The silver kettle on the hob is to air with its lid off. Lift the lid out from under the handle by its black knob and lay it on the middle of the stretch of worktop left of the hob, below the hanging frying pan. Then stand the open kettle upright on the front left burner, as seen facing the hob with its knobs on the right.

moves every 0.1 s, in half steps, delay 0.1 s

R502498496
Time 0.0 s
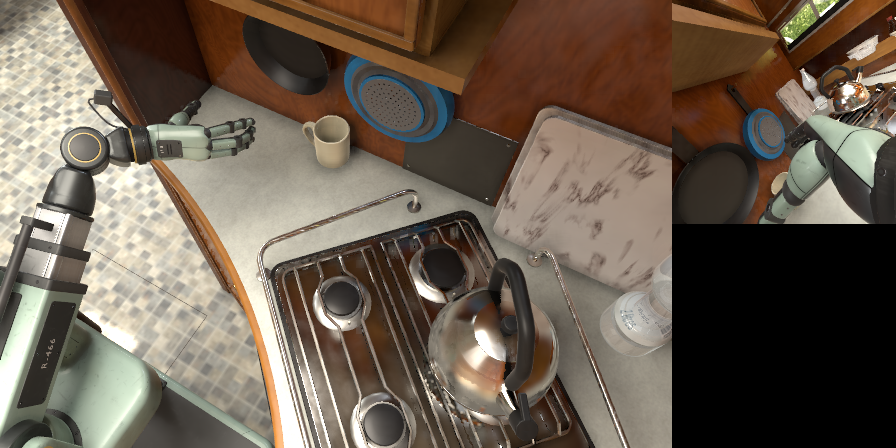C561 R442677408546536582588495453096t515488623i521606624m504606625r487607622e389672356

hold
Ri501500500r500489501
Ri502500500m501500500r500458494
Ri502500500m502500500r502437467
Rm502500500r503451448
Rr502479458
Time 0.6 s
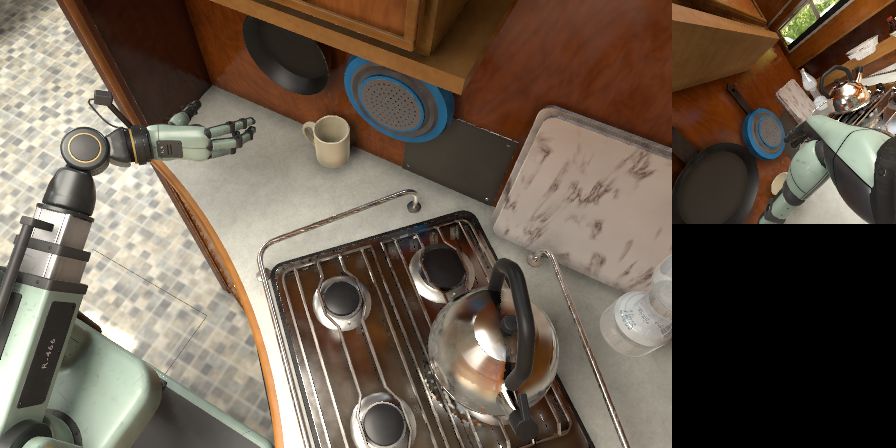C561 R442677408546536581588495453096t515488623i523605624m505606625r488549601e389672356

Rr501497480
Rr500499493
Ri500498501r500500495
R509498489500502502500t500504501i500493501m500496500
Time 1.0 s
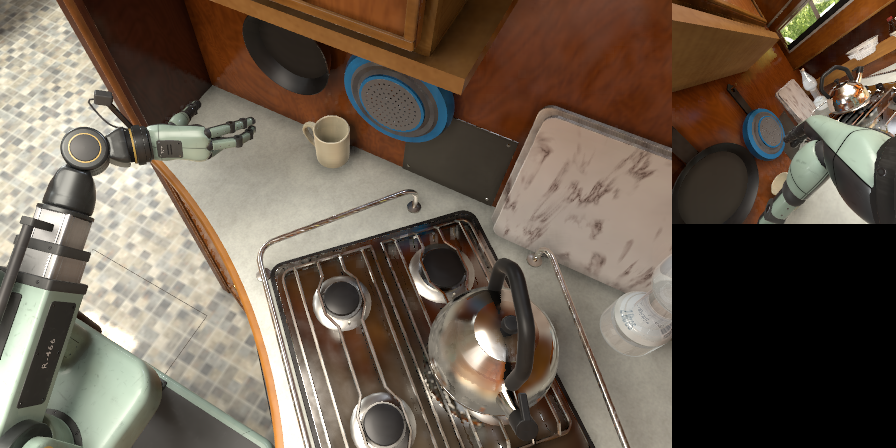C561 R442677408546536581588495453096t515488623i523605624m506606625r490539569e389672356

R522498478500506502500t500507501i500490501m500493500
R540500458498514504500t500509501i501489500m500490500
R558500442499520506500t500510501i501490500m500490500
R575502426497526508500t500510500i500490500m500489500
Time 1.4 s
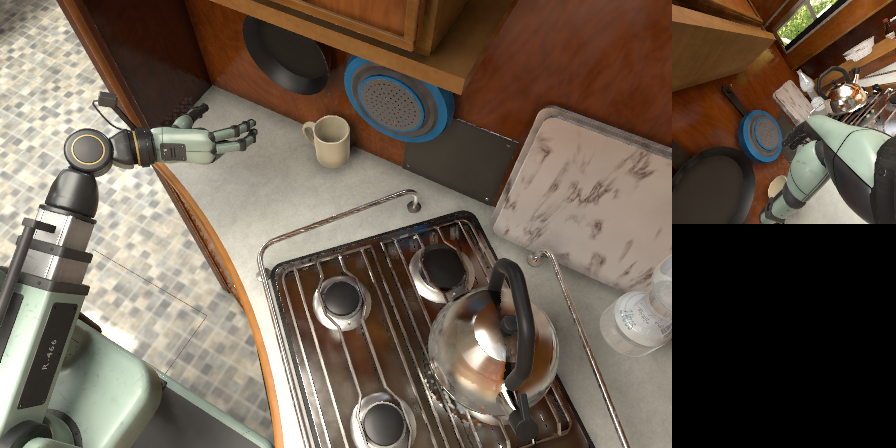C561 R446678405548536580587496450087t515495624i523594626m506599625r490540566e390672354

R586502417497528508500t500511500i500495500m500489500
R592504412495530509500t500509500i500496500m500495500
R593502410495532509500t500504500i500497500m500495500
R593502408497532508500i500499500m500499500
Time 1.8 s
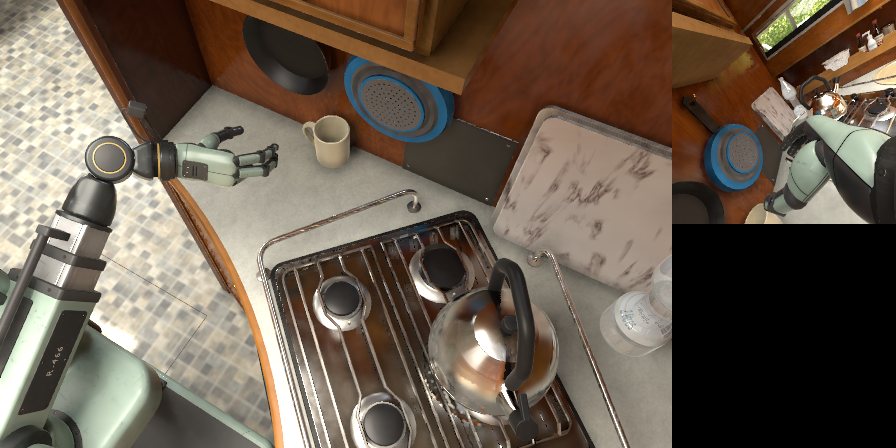C561 R460678392558541571578499437064t515507625i524586626m506587625r490540566e399670350

R593502408497532508500t500511499i499494499m500493499r500500498
R593502408497532508500t500501500i500499500m500498500r500501500
R595502410495532509500t500506500i500497500m500496500
R595502410495532511500t500496500i500502500m500502500r500500501
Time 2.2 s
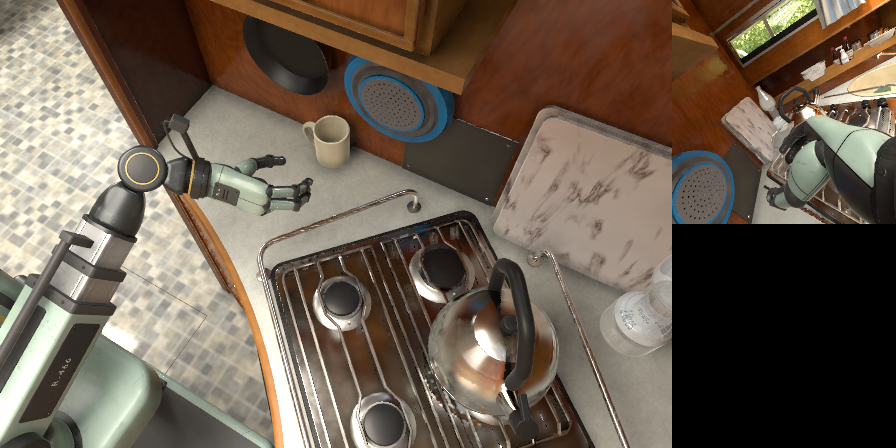C561 R477679376567546558565501424052t515514624i523581625m506582625r490540565e411668346

R595504410495532511500i500502500
R595504410497532510500
R595502410497532508500
R595502410495532509500
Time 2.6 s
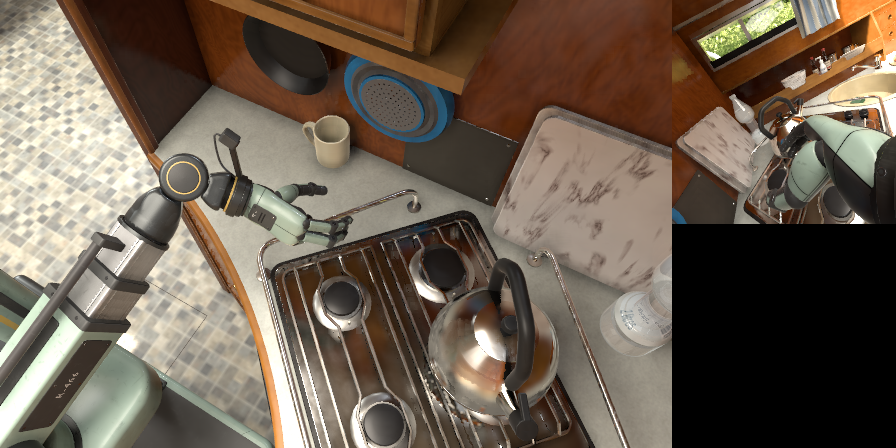C561 R496681358574552542547503412058t515511624i523583625m506583625r490540566e430665342

R595502410495532509500
R595504410495532509500
R595502410495532509500
R597504410495532509500
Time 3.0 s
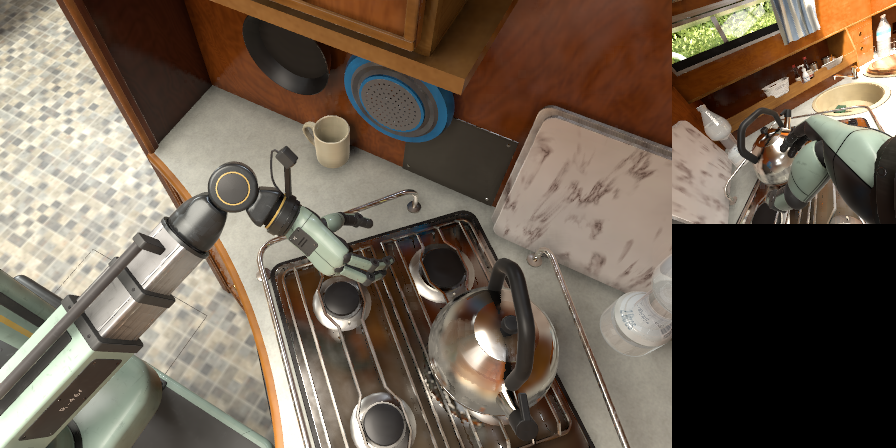C561 R511682344578556528532503405058t515511624i523583625m506584625r490540566e443664339

R597504410497532508500
R594504414497532508500
R586502421497528508500
R572500434497524506500
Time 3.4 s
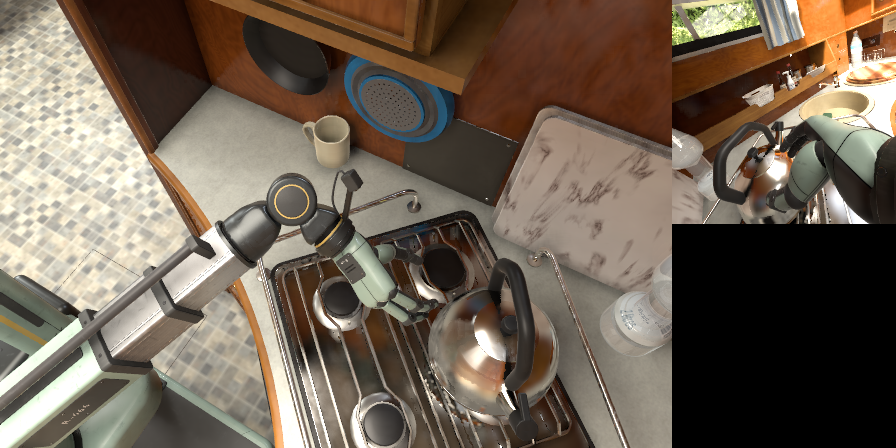C561 R527683328578561512514502401058t515511624i523583625m506584625r490540566e462662336

R555500448497518506500
R533500466498512504500
R516500482
hold
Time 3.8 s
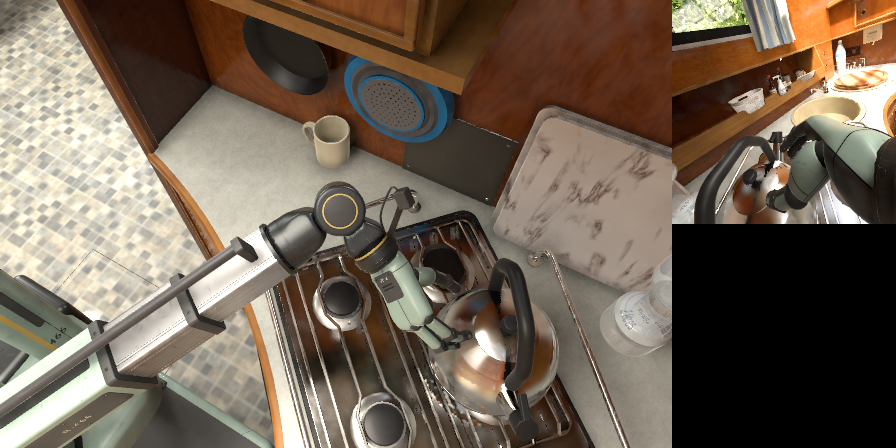C561 R538683318576564502502500400058t515511624i523583625m506584625r490540566e476661333

hold
hold
hold
hold
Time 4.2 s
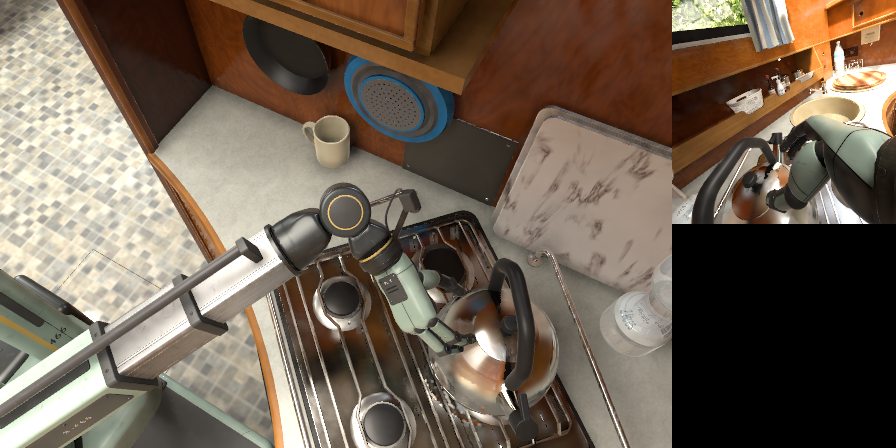C561 R539683318576565501501500400058t515511624i523583625m506584625r490540566e476661333

R500496496
R499496494
hold
hold
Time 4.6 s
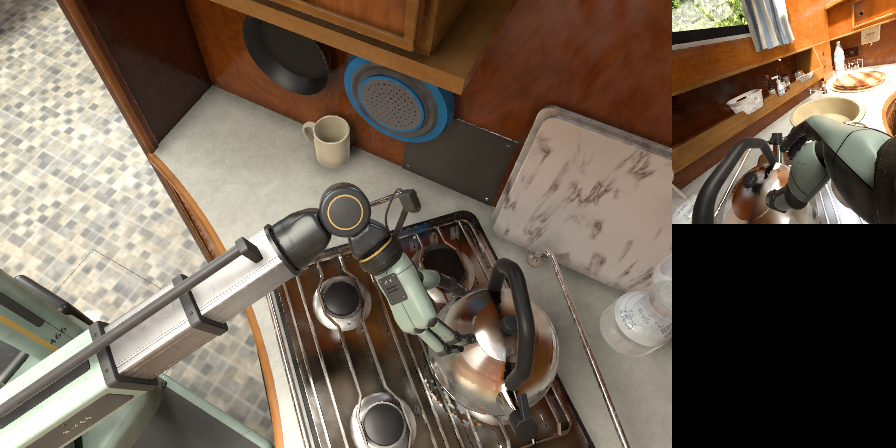C561 R539683318576565501501500400058t515511624i523583625m506584625r490540566e476661333

hold
R514506497t500503500i500498500m500498500
R530516497t500506500i500495500m500495500
R548528497500502500500
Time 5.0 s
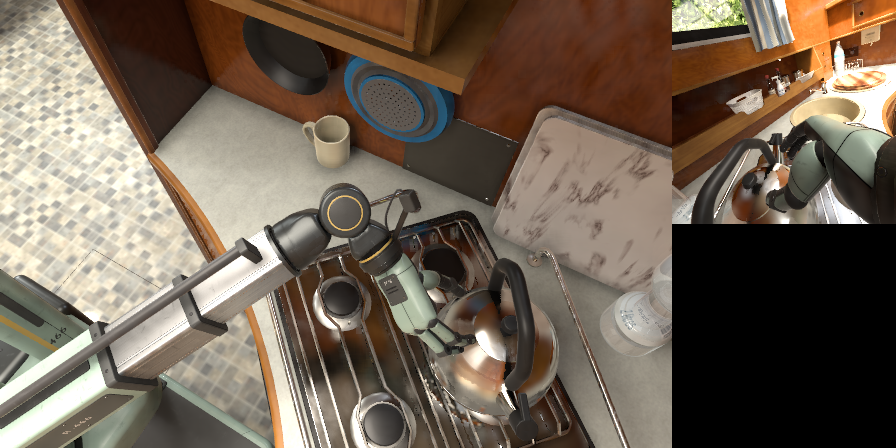C561 R539683317576565501501500400057t515511624i523583625m506583625r490540566e477661333

R558532498t500505500i500495500m500495500
R556530498t500504500i500495500m500496500
R550526499t499500500i500499500m501500500
R542520498t500505500i500497500m500498500r500500499
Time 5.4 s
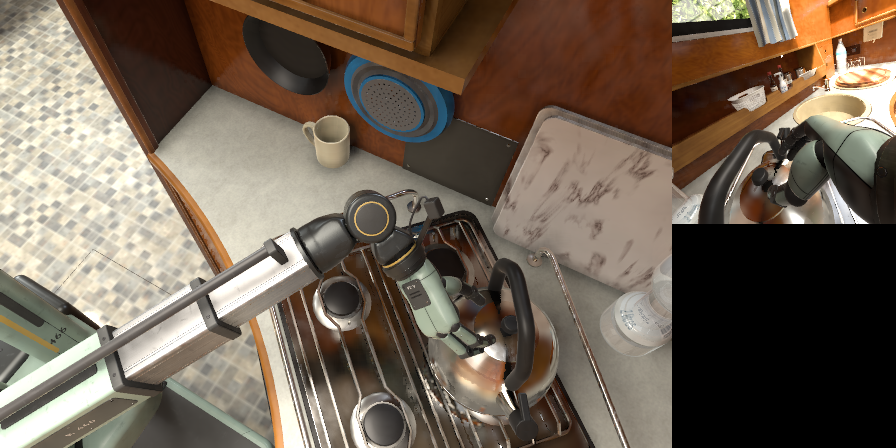C561 R548689317576565500500500400044t515518624i523576625m506577625r490540566e486665334

R536518496t499500500i500499500m500499500r501500500
R534514497t500502500i500498500r501500500
R530512497t500499500m500499500r500500501
R520506498r499500500
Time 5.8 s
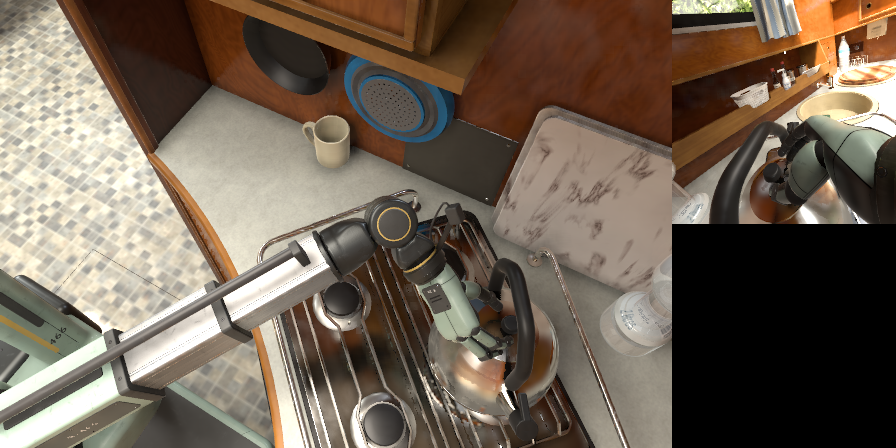C561 R556693317576565500500500400041t515520624i523574625m506576625r491540566e494668334

hold
hold
Rt500501500i500498500m500499500
Rt500505500i500495500m500496500
